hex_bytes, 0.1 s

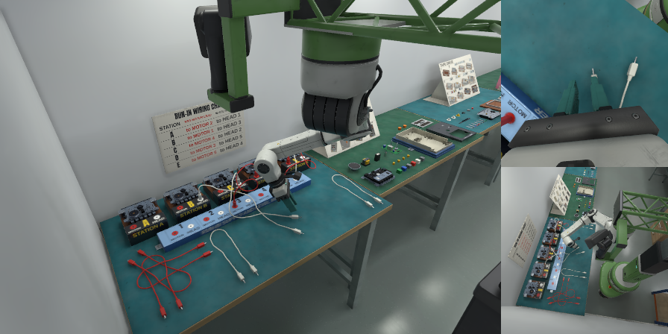R 127 766 910, 46 88 -6, -13 0 -99, 26. Base. Camera 812, -3 53 85, 100 5 0

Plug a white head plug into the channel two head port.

7E78398467FD7F3805B92800800800
